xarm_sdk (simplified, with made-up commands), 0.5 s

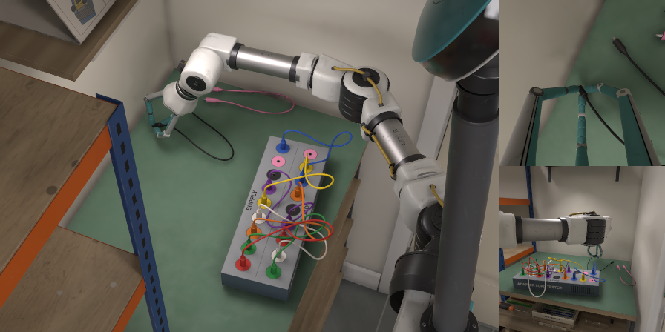R 806 -454 39, 50 -2 -87, -87 4 -50, 9, tips 0 -13 198, 10 6 198, -8 5 198. Base. Camera 99 601 1486, 24 -56 -79, -92 -39 -1
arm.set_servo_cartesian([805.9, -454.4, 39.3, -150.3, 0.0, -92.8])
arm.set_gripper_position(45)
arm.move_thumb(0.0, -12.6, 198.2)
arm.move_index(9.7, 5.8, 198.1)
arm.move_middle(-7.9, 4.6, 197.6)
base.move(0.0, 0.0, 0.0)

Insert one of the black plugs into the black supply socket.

arm.set_servo_cartesian([801.0, -452.2, 43.7, -150.2, -0.1, -92.7])
arm.set_gripper_position(0)
arm.move_thumb(0.0, -1.4, 194.2)
arm.move_index(-8.4, -4.0, 190.1)
arm.move_middle(9.2, -2.1, 190.6)
base.move(0.0, -0.4, 0.0)
